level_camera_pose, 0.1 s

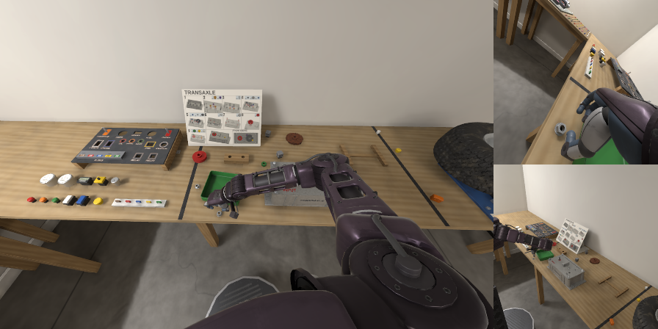R -117 626 287, 0 100 0, -98 0 18, 20, tips 14 17 90, 14 62 92, 5 37 62, -9 34 55, -18 33 50. Base. Head -20 50. Camera 671, 0 77 64, 100 0 0
R471656322500600500402500518020t500500500i500500500m500500500r500500500l500500500 B500500500 E500500

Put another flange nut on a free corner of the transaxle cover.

R471661322500600500400500508020m500500499r500500499l500500499
